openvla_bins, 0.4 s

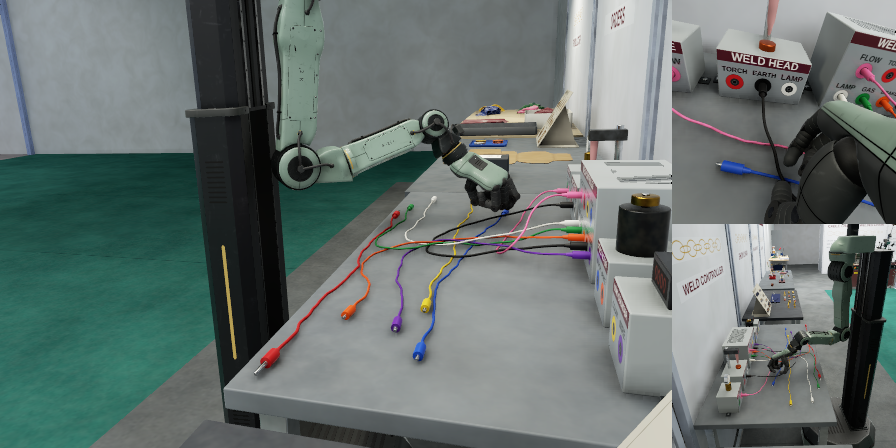R 392 -36 1373, 26 82 51, 75 16 -64, 10, tips 22 36 129, 23 78 130, 8 52 89, -14 48 80. Base. Camera 364, -5 -97 -25

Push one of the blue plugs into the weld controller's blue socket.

151 131 151 130 137 130 23 128 128 128 128 128 128 128 128 128 128 128 128 128 128 128
